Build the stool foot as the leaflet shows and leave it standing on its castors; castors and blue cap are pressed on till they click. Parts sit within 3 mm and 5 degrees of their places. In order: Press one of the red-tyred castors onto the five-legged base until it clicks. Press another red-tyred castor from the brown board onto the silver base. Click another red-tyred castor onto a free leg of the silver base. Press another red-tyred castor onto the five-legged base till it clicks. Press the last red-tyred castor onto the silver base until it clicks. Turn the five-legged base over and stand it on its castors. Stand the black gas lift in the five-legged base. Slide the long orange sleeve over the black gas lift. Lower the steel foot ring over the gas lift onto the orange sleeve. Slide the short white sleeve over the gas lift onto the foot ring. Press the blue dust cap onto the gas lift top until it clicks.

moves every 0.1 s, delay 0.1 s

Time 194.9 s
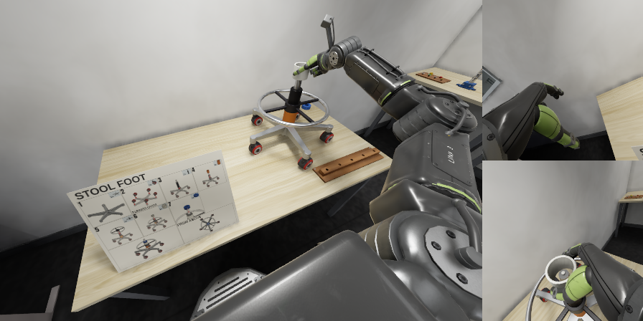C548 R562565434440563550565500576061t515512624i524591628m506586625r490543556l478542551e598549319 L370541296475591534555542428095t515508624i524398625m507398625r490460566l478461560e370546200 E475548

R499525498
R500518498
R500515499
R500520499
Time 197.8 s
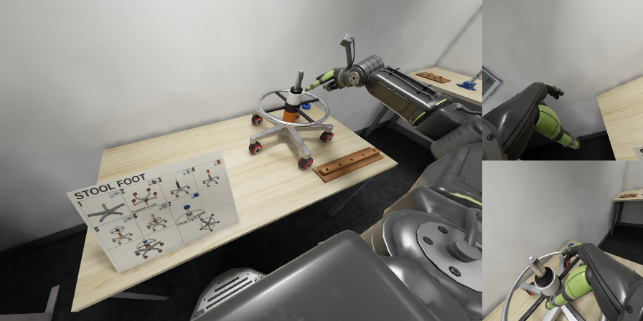C548 R578569417441563550565500576096t515492624i524602625m507602625r490540565l479539559e615551300 L370541296475591534555542428095t515508624i524398625m507398625r490460566l478461560e370546201 E475548

R521492472
R514494480
R507496490
hold
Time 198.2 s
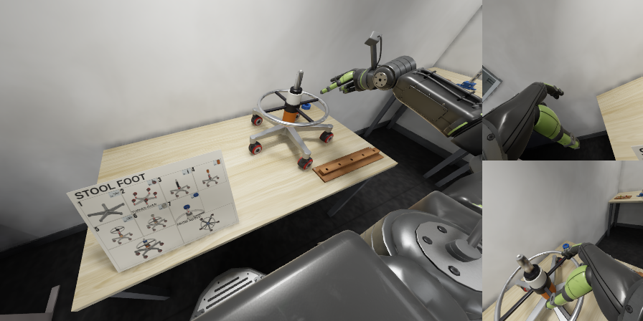C548 R586566407441563551565500576095t515492624i524602625m507602625r490540566l479539559e620550291 L370541296475591534555542428095t515508624i524398625m507398625r490460566l478461560e370546201 E475548

hold
hold
R499499499
hold
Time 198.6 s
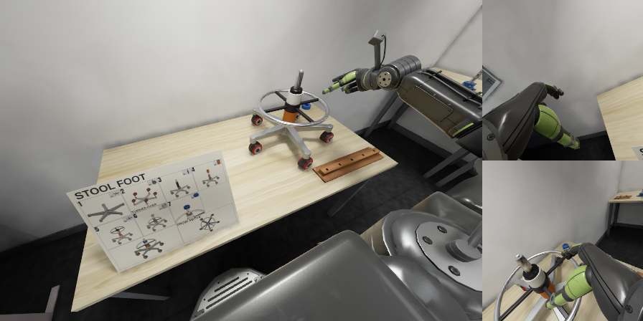C548 R586566407441563550564500577095t515492624i524602625m507602625r490540566l479539559e620550291 L370541296475591534555542428095t515508624i524398625m507398625r490460566l478461560e370546201 E475548

B500499501
B500495503
B499489505
B499482508
B499476511
